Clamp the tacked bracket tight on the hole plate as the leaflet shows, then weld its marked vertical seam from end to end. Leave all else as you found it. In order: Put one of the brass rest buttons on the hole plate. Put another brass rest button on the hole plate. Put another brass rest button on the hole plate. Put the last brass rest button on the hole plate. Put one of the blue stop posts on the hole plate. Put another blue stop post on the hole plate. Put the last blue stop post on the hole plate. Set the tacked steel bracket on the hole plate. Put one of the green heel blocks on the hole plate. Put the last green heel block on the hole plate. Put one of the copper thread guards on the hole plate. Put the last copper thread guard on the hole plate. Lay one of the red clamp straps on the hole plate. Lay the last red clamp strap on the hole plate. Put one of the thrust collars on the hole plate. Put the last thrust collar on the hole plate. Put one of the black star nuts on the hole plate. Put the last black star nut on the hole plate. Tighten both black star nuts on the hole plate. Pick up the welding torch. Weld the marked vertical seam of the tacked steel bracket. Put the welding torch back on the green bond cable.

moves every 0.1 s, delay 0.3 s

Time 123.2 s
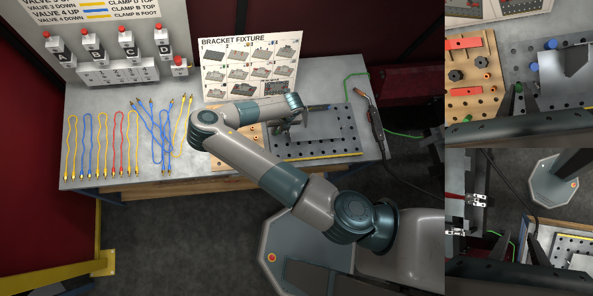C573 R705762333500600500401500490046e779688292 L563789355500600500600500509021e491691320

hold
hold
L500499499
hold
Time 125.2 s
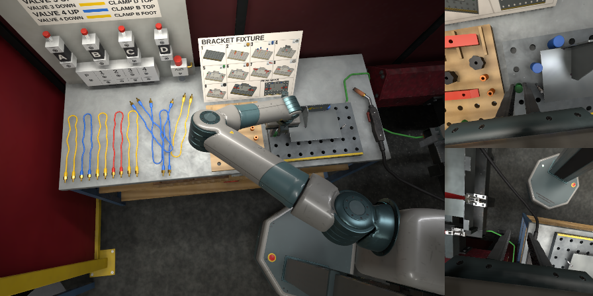C573 R705762333500600500401500490046e779688292 L562794355500600500600500509021e492694321

L500492498
L500480498
L497469497
L492463494
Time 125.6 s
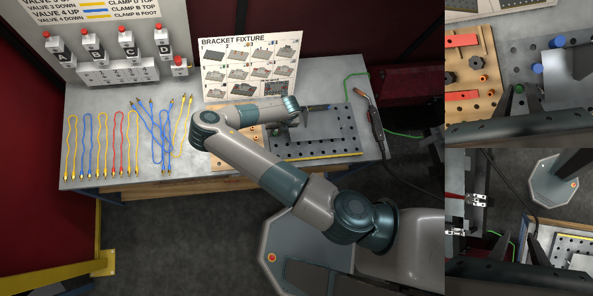C573 R705762333500600500401500490046e779688292 L562795355500600500600500509031e492694321

L482464486500500500503
L470469478
L458476470
L448485464
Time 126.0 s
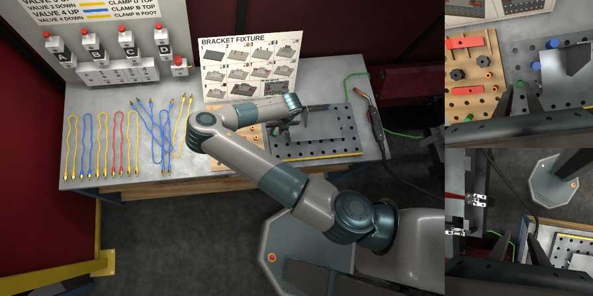C573 R705762333500600500401500490046e779688292 L561787355500600500600500509033e490691319

L442491460
L439496458
L439498458500500501503
Re499499501 L441501460e482479432
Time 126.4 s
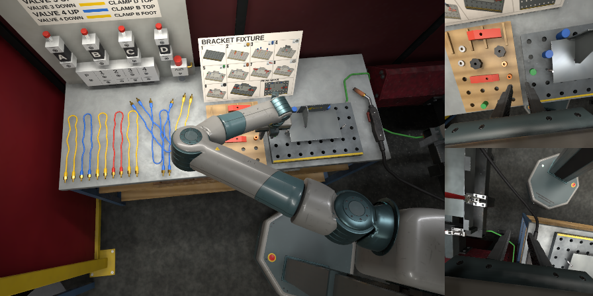C573 R705762333500600500401500490046e779688292 L545779344500600501600499509034e478683299

L445505462
L452509467
L462515473
L474520481
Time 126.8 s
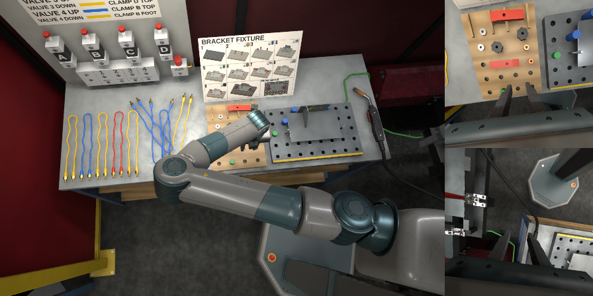C573 R705762333500600500401500490046e779688292 L528779333500600501600500509037e473678282

L484521488
L493519494
L497513497
hold
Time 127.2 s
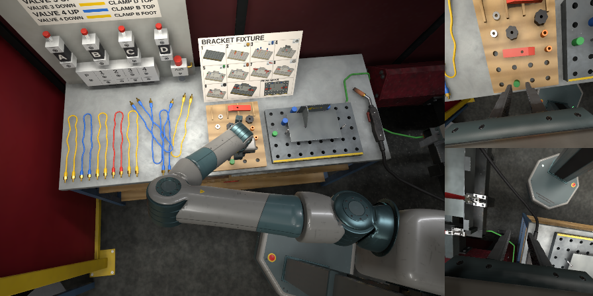C573 R705762333500600500401500490046e779688292 L517784326500600501600500509037e471673269

L500502498500500500500
hold
L501499499
hold
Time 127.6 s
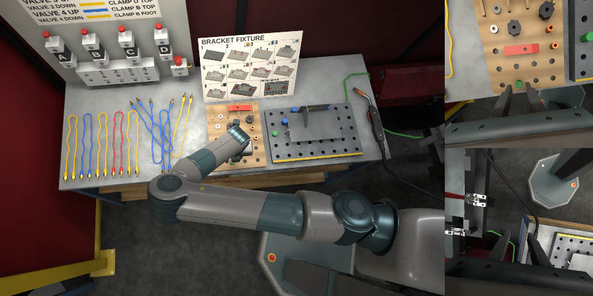C573 R705762333500600500401500490046e779688292 L515789325500600500600500509037e471674270

hold
hold
L500508499
L500517499
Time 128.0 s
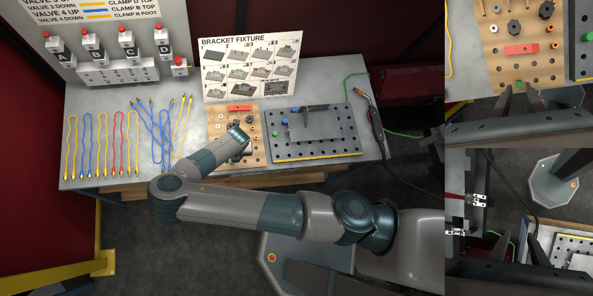C573 R705762333500600500401500490046e779688292 L515789325500600500600500509037e471674270

L500523499
L501523499
L501516499
hold
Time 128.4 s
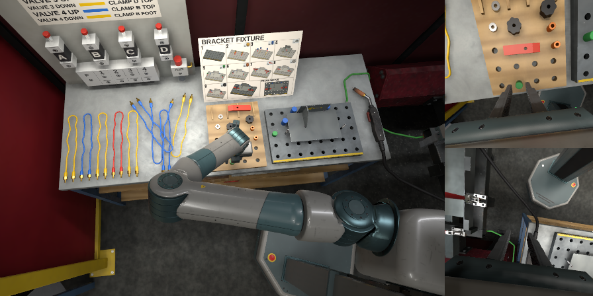C573 R705762333500600500401500490046e779688292 L515792325500600500600500509037e471674271

hold
L501500498500500500463
hold
hold
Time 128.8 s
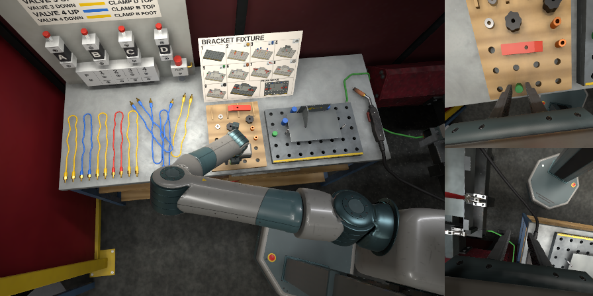C573 R705762333500600500401500490046e779688292 L515797325500600500600500509037e471676275

hold
L500497499
L501487499
L502473500
